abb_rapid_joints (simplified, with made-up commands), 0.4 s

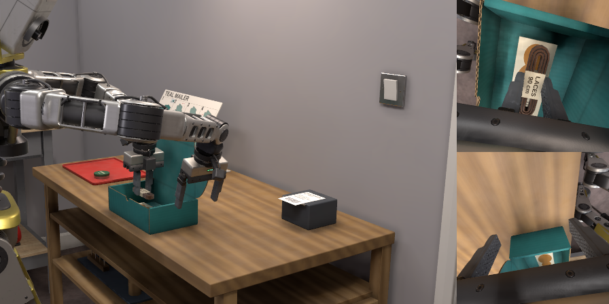R joints 89 55 -102 92 -72 69 -68, 459 -231 923, -6 34 -94, -99 -17 0, 100. L joints 83 21 -102 96 -99 83 -4, 411 64 874, -2 11 -99, 99 16 0, 25. Torso joints 438. Base. Camera -173 -1682 1423, 43 87 -23, 90 -44 1
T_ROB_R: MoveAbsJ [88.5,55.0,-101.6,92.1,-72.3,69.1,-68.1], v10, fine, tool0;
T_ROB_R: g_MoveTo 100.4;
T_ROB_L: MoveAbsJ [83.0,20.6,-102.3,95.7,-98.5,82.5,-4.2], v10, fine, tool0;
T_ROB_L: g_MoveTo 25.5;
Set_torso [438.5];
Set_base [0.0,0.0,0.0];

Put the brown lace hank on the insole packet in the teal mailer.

T_ROB_R: MoveAbsJ [88.3,55.0,-101.6,92.0,-72.4,68.8,-68.2], v10, fine, tool0;
T_ROB_L: MoveAbsJ [79.0,19.3,-105.5,92.1,-102.2,77.8,-4.8], v150, fine, tool0;
T_ROB_L: g_MoveTo 19.2;
Set_torso [440.5];
Set_base [0.1,0.1,0.0];
